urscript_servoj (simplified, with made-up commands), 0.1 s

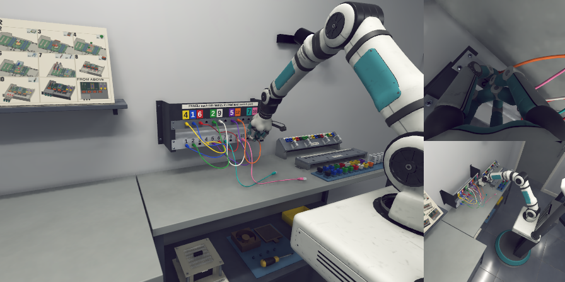R joints 10 36 88 -3 25 -85, 774 -133 1023, 50 -11 -86, 23 97 1, 7, tips 0 -1 138, -15 5 113, 8 12 142, -1 18 143, 21 8 89. Torso joints 703. Base. Camera -106 509 1308, 88 -40 -27, -41 -91 2
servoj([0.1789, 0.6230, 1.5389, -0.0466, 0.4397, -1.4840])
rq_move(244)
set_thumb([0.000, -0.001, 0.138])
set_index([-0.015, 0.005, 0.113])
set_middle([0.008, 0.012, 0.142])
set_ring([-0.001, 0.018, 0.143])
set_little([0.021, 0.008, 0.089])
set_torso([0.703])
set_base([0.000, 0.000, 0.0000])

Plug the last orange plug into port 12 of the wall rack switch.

servoj([0.1784, 0.6156, 1.5490, -0.0488, 0.4405, -1.4799])
rq_move(255)
set_thumb([0.000, 0.015, 0.122])
set_index([-0.019, 0.006, 0.107])
set_middle([0.002, 0.001, 0.135])
set_ring([0.000, 0.006, 0.137])
set_little([0.020, 0.006, 0.093])
set_base([0.000, 0.000, -0.0003])
